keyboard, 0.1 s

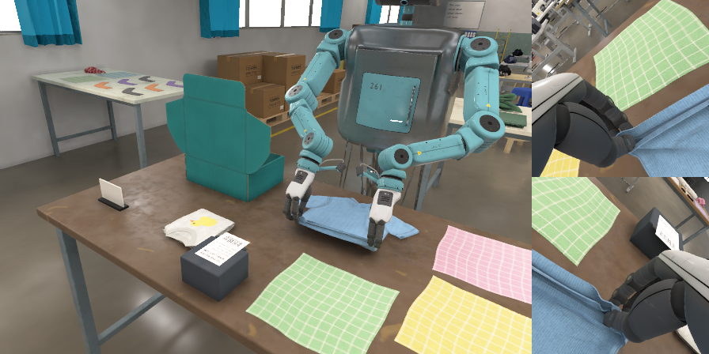R 108 537 901, 0 100 0, -63 0 -78, 0, tips 17 42 123, 22 57 125, 3 53 124. L 298 533 783, 0 100 0, 35 0 94, 0, tips 15 -43 122, 21 -56 124, 4 -54 123. Base. Camera 1395, 1 42 91, 100 -3 0

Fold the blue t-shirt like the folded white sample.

R> a2 f2 s3 e1 L> a2 f3 s7 q1
